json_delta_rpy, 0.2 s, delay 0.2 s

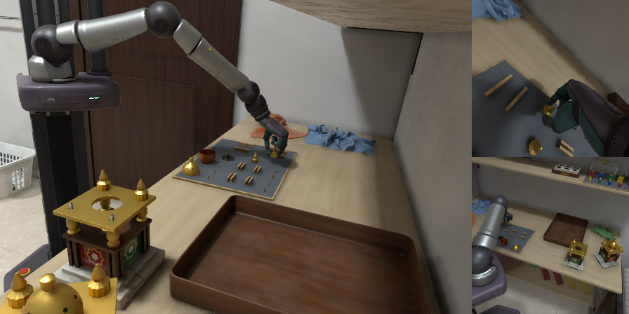R 399 642 54, 0 0 -100, 70 71 0, 10, tips 15 28 124, 15 62 125, 7 44 65, -10 40 58, -21 41 53. Camera 1263 -113 472, -77 52 -37, 53 84 8

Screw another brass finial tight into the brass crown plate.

{"arm": {"position": {"x": 2.9, "y": -5.8, "z": 20.4}, "rotation": {"roll": -0.1, "pitch": 0.1, "yaw": -0.5}, "grip": 0.00, "middle": {"middle_x": 0.1, "middle_y": 1.0, "middle_z": -0.3}, "ring": {"ring_x": -0.9, "ring_y": 1.7, "ring_z": -0.5}}}
